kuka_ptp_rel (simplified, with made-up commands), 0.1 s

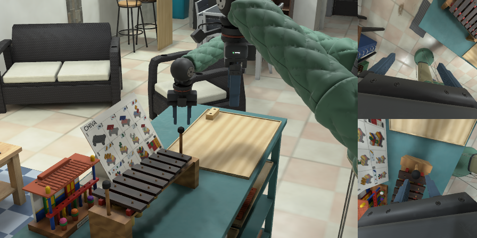R joints 101 55 -107 109 93 -81 140, 746 -297 279, 1 -1 -100, -100 -6 -1, 40. L joints 119 62 -85 117 -63 110 -120, 589 318 635, 0 0 -100, 0 -100 0, 110. Torso joints 789. Base. Camera 644 1303 1003, 6 -91 -41, -100 -7 0

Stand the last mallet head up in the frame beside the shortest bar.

R: PTP_REL {A1 0.41, A2 0.57, A3 0.42, A4 1.98, A5 0.15, A6 -0.57, A7 1.40}
R: GRIP(76.3)
